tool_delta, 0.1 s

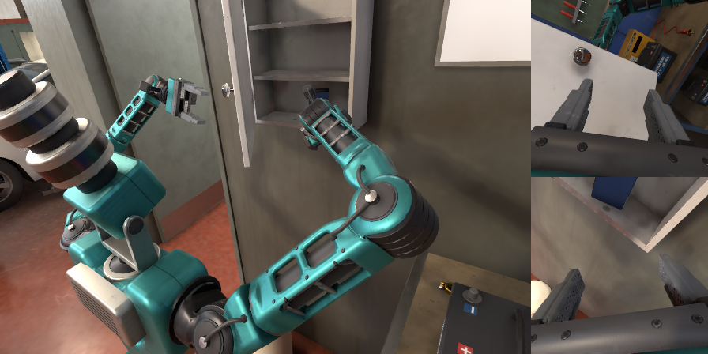R 148 283 770, 27 49 83, 85 -53 3, 94. L -188 184 787, 72 18 -66, -31 95 -7, 65. Camera 1618, -4 46 89, 100 9 0

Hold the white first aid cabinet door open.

R520505504490513531500 L501489509519504499500
